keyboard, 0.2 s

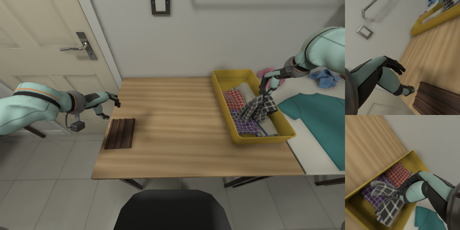R 353 343 345, 4 95 -31, -11 31 94, 0, tips 12 36 103, 17 47 105, 3 48 105. L -224 366 288, 8 99 15, -50 17 -85, 44, tips 13 -11 105, 18 -67 105, 3 -68 105. Base. Head 0 46. Camera 548, 0 81 59, 100 0 0

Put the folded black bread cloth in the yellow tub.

R> d1 f5 s12 k2 q1
